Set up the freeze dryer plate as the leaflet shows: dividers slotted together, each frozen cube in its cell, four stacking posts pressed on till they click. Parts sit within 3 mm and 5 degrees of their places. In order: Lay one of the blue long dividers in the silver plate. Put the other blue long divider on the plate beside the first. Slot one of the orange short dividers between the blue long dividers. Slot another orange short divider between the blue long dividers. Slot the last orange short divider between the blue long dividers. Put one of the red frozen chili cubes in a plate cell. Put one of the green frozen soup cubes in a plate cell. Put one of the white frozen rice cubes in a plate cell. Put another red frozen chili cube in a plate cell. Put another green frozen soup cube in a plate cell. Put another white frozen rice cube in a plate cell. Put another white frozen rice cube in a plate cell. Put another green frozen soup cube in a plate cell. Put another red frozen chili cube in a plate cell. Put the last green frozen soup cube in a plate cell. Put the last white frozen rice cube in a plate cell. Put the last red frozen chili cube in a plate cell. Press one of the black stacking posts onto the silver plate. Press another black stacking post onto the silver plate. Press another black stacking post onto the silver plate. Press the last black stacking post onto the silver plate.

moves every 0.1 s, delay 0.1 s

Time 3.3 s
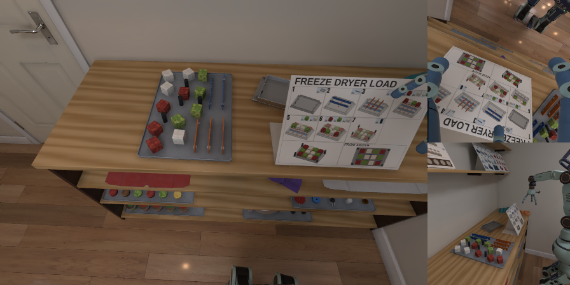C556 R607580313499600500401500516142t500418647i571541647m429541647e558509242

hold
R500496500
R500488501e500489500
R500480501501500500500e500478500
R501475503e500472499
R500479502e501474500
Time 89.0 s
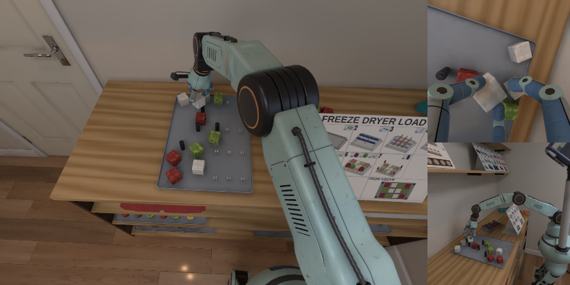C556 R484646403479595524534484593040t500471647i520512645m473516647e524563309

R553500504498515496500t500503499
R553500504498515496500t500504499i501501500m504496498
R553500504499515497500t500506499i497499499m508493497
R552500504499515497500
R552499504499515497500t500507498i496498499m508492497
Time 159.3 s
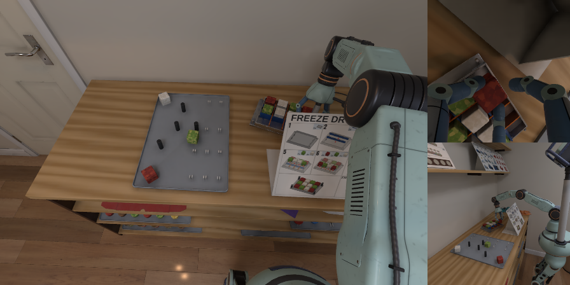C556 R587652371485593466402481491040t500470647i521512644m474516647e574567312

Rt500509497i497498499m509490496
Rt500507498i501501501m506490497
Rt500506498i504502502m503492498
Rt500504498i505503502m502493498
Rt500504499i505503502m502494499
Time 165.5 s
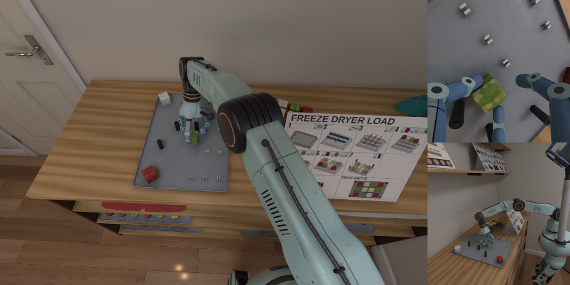C556 R478664365493593463406481471051t500467647i530517646m471517646e516580312

Rt500501500i500499500m500499500
Rt500513495i485491494m516490494
R500498500t500524489i472484484m530482484
R500489500t500527487i469483481m533480480
R500478500t500522490i484491491m523479485
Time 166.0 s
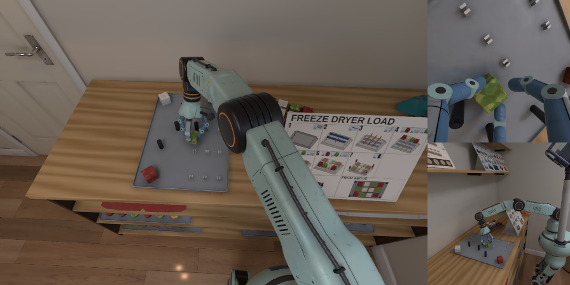C556 R478664365493593463406481471034t500472646i516508642m478518645e516580312

R502467500t500519493i501501503m510475491
R506461501t500513496i513507511m497476498
R521469504500502500500t500510498i515509511m493479500
R538483507500503501500t500509497i514509508m494485500
R547493509499503501500t500508498i511506505m498490499
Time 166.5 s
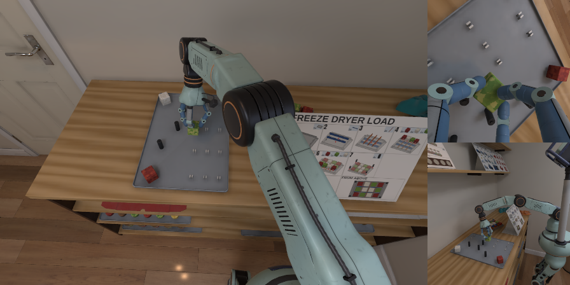C556 R482648366493593464406481472028t500470647i509505640m480518646e520570310

R549498509499503500500t500506498i508504503m502493499
R548500509500503499500t500505499i506503502m503495499
R548500509500503499500t500504498i505503501m504496498
R549499510500503500500t500503499
R550500510500503500500i503502501m504497499
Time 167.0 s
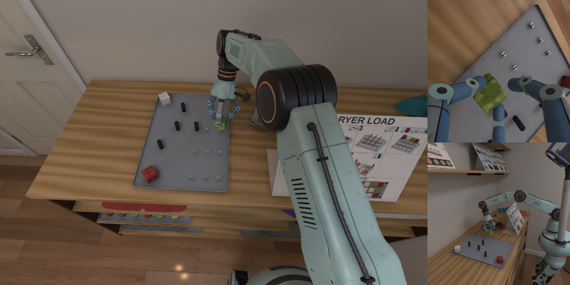C556 R508646371490593464404481478041t500471647i521512645m472516647e534564312

R549500510500503500500t500504499i500501500m505496498
R549500510500504500500t500508498i495497499m509493497
R549500509500504499500i494496498m511492496
R549500509500503499500t500508497m510491496
R548500509500503500500t500506498i499499499m506492497
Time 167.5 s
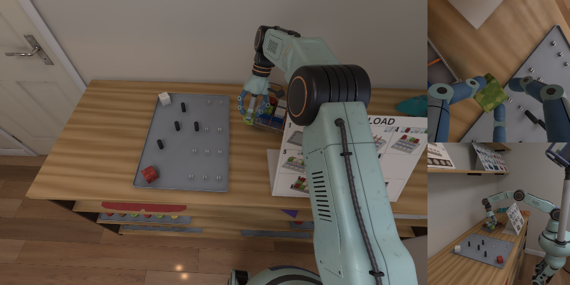C556 R536646376487592464403480484039t500471647i520511645m474517647e548565315

R548500510500503500500t500505498i502502501m504492498
R544502509500503500500t500504499i504503502m502493499
R539505507500503500500t500503499i504503502m502494499
R525510505i504502501m502495499
R512514503t500503499m502496499
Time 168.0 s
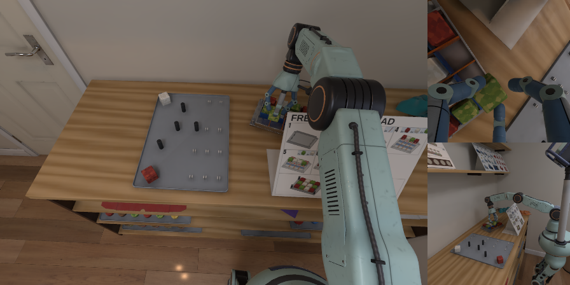C556 R560647381484592465403479490040t500471647i521512646m473516647e561575317

R504510501500500499500i502501500m502497499
Rt500505499i499500500m505495498
Rt500506498i497498499m508493497
Rt500508498i495497498m509492497
Rt500507498m508493497
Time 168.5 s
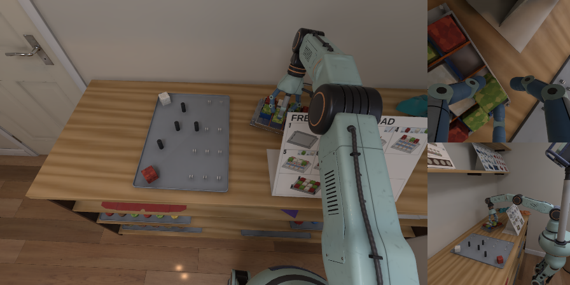C556 R564651382485592465402480490042t500471647i522513646m473516647e563579318

Rt500506498i499499499m506493497
R500501500t500504499i502501501m503494498
R500509500500501500500t500503499i504502502m502495499
R501517500500502499500
R501519500
